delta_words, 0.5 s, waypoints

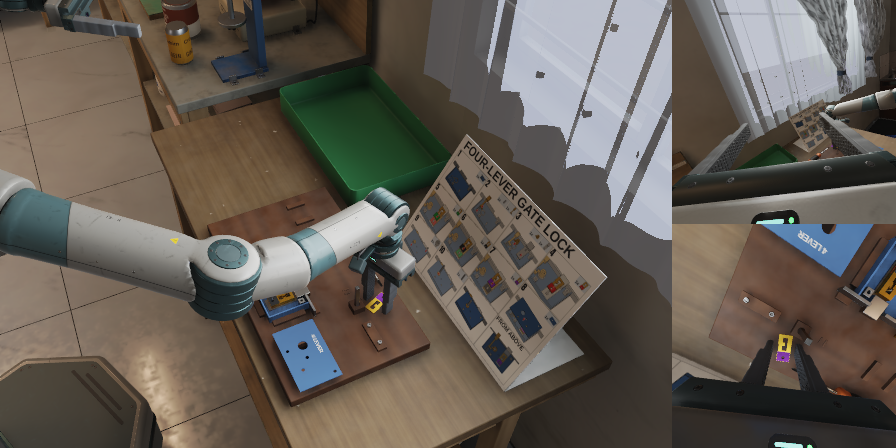R 82 1091 824, 0 100 1, -72 -1 69, 40. L -357 613 1145, 99 7 -14, -15 12 -98, 128. Base. Camera 1125, 0 72 69, 100 0 0

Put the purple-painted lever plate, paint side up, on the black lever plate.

R right 0 tipaway 0 close 40 L right 0 tipaway 0 B500500500
